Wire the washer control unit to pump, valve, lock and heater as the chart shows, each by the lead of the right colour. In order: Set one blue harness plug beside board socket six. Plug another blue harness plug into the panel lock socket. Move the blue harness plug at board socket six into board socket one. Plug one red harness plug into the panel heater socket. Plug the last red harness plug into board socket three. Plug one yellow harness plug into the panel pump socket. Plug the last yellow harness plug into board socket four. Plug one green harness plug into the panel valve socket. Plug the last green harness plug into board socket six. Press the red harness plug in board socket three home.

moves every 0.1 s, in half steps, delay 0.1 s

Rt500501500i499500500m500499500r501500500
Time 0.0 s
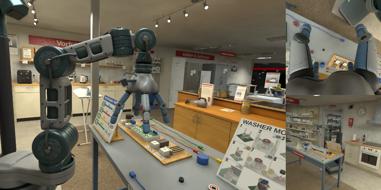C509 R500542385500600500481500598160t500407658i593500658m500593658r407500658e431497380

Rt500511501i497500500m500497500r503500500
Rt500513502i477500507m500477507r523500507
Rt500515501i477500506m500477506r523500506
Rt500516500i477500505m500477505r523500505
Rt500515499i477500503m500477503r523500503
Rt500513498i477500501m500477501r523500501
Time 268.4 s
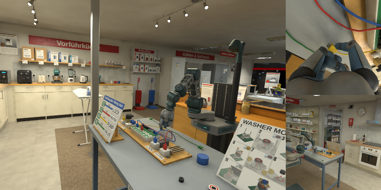C509 R547609550484597518437476574000t500521629i520500657m500481596r487500654e600503575

R523514468496504498500
R513514479
R506510490
hold
R500500500
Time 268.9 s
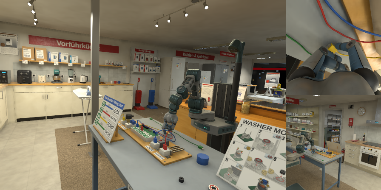C509 R552612543486598516440479577000t500521629i520500657m500481596r487500654e600504572

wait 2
Ri510500500r491500500
Ri509500499r491500499
Ri509500499
Ri506500500r491500500
Ri500500501r492500503
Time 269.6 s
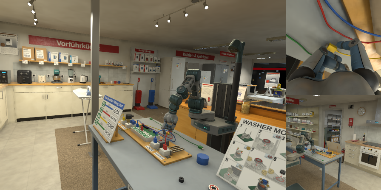C509 R552612543486598516440479577000t500521629i528500656m500481596r479500653e600504572

Ri498500501r495500504
Ri497500501
Rr500500502
Rr501500501
Ri499500500
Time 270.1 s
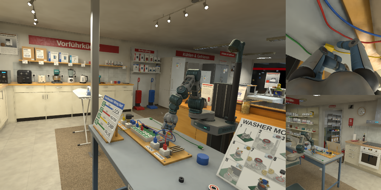C509 R552612543486598516440479577000t500521629i527500658m500481596r473500657e600504572

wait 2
R500492500
R498486501
R498480504495500496500
R495480507490500490500
R489478513477502481500
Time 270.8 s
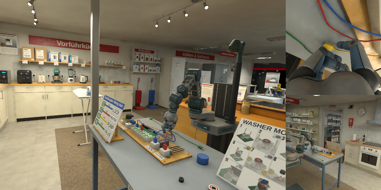C509 R551609543488598514439482577000t500521629i526500658m500481596r474500657e601503576

R483480519466502473500
R479486528459500466500
R477492532455498462500
R476496530451500459500
R478500529449500460500
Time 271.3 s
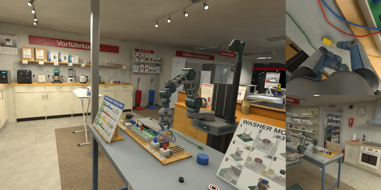C509 R548606548514598483440522577000t500521629i526500658m500481596r474500657e587504593

R480500525453500463500
R482500522458500467500
R488502519469502474500
R491502517479502484500
R496502509489500493500
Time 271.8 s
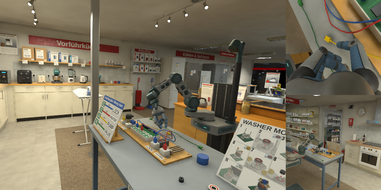C509 R544605553538579452452561563000t500521629i526500658m500481596r474500657e568515605

hold
R500500500499500498500
R500500500
hold
R503502494500496500500
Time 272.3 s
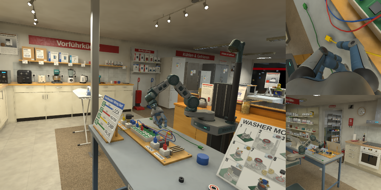C509 R544605554539577449453564561000t500521629i526500658m500481596r474500657e566517606

R507502484500490500500
R513504474500480500500
R515506466500468500500
R518512464500460500500
R518518464499456498500
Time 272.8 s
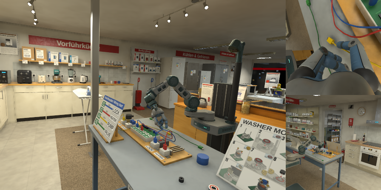C509 R546606549548577457443564551000t500521629i526500658m500481596r474500657e562522599

R520522470499462498500
R516524479500472500500
R512520489500484500500
R509518495
R505514497
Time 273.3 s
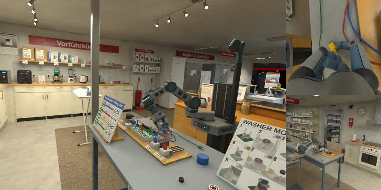C509 R551611543557576471432564535000t500521629i526500658m500481596r474500657e558531591

hold
R500500500
hold
hold
Ri496500500r504500501
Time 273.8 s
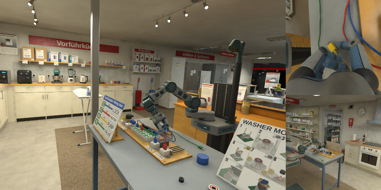C509 R551613543557576470432565535000t500521629i526500658m500481596r474500657e558531591

Ri487500497r513500498
Ri480500491r520500491
Ri481500490r520500490
Ri481500489r519500489
Ri481500489r519500489
